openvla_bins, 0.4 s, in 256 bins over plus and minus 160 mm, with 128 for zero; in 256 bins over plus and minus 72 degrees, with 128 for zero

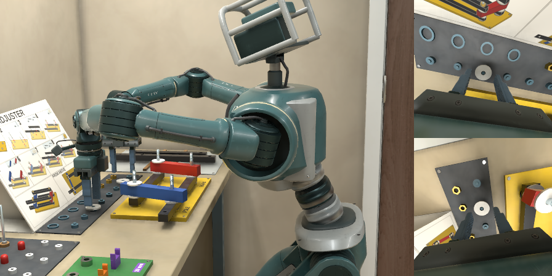R -255 93 1792, 2 98 21, 99 1 -13, 46. L -303 159 1556, 2 98 21, 18 -21 96, 51. Base. Camera 516, -2 -98 -21

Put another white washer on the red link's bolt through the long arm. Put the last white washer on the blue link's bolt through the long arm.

126 134 130 128 127 127 106 128 128 128 128 129 128 118 128 128 128
